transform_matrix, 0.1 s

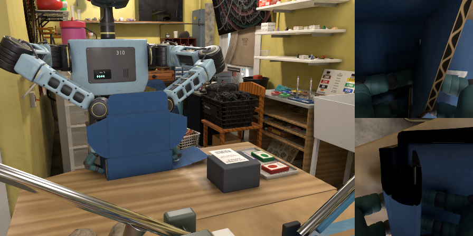R 440 -90 872, 7 0 -100, -2 100 0, 6, tips 19 -13 106, 19 9 104, -19 9 103, -19 -13 105. L 440 107 871, 1 2 -100, -3 100 2, 0, tips 18 7 105, 19 -5 105, -19 -6 105, -19 7 106. Base. Camera 1385 -195 1290, -91 34 -24, 35 94 -1
right matrix: -0.997 -0.021 0.069 0.440 -0.021 1.000 0.004 -0.090 -0.069 0.002 -0.998 0.872; gripper: 0.006; thumb: 0.019 -0.013 0.106; index: 0.019 0.009 0.104; middle: -0.019 0.009 0.103; ring: -0.019 -0.013 0.105
left matrix: -1.000 -0.031 0.006 0.440 -0.030 0.999 0.015 0.107 -0.007 0.015 -1.000 0.871; gripper: 0.000; thumb: 0.018 0.007 0.105; index: 0.019 -0.005 0.105; middle: -0.019 -0.006 0.105; ring: -0.019 0.007 0.106
base: 0.000 0.000 0.000

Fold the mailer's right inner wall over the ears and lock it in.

right matrix: -0.997 -0.021 0.075 0.441 -0.021 1.000 0.003 -0.091 -0.075 0.001 -0.997 0.863; gripper: 0.003; thumb: 0.019 -0.010 0.105; index: 0.019 0.005 0.104; middle: -0.019 0.005 0.104; ring: -0.019 -0.007 0.103
left matrix: -1.000 -0.030 0.003 0.439 -0.030 0.999 0.016 0.107 -0.004 0.016 -1.000 0.866; thumb: 0.018 0.003 0.103; index: 0.019 0.001 0.101; middle: -0.019 0.000 0.101; ring: -0.019 0.000 0.101
